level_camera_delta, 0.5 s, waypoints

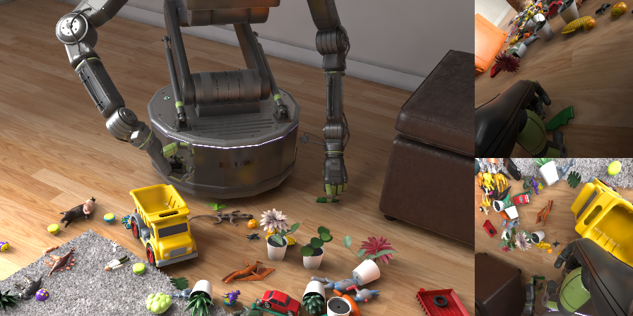R -85 832 1307, 96 10 27, -1 94 -34, 13, tips 18 27 106, 17 66 108, 6 44 74, -10 40 66, -21 39 60. L 334 1103 1532, 0 100 -3, 3 3 100, 30, tips 16 -16 107, 16 -78 107, 6 -44 74, -10 -40 66, -22 -39 60. Camera 1119, 2 53 85, 100 -3 0

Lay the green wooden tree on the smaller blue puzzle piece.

R500499499500500499501t500500500i501500500m500500500r500500500l500500500 L498520500500501500499t500500500i500500501m500500500r500500500l500500500
